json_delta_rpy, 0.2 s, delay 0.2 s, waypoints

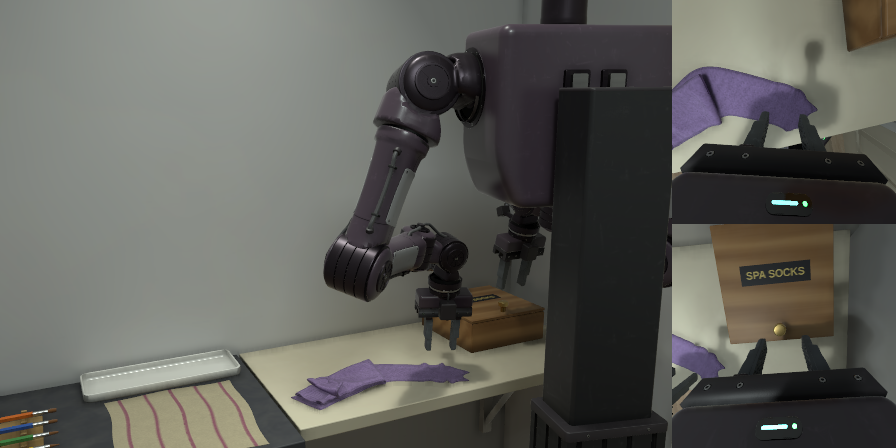R 440 -116 156, 23 6 -97, 25 -97 0, 50. L 304 104 73, 14 0 -99, -11 -99 -1, 42. Base. Camera -960 555 601, 96 -17 -20, -18 -98 -1

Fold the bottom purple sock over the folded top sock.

{"right": {"position": {"x": -0.6, "y": 0.0, "z": 0.5}, "rotation": {"roll": 0.1, "pitch": -0.1, "yaw": -0.2}}, "left": {"position": {"x": -5.4, "y": -29.5, "z": 2.0}, "rotation": {"roll": -1.2, "pitch": -0.9, "yaw": -7.5}}, "base": {"forward": -0.1, "left": 0.6, "turn_left": 0.0}}
